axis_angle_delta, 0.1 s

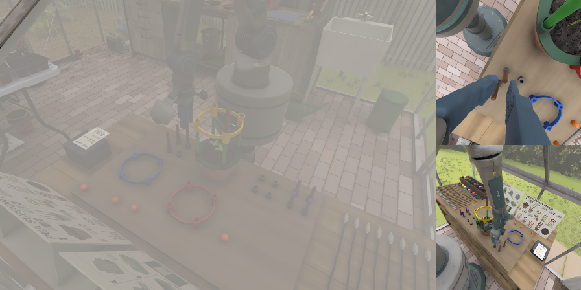R 390 -27 954, 0 0 -100, 89 46 0, 22. Base. Camera 885 570 1533, -57 -49 -66, -68 73 4

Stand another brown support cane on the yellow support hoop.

position: 0.2 0.0 -1.6
base: 0.0 0.0 0.0
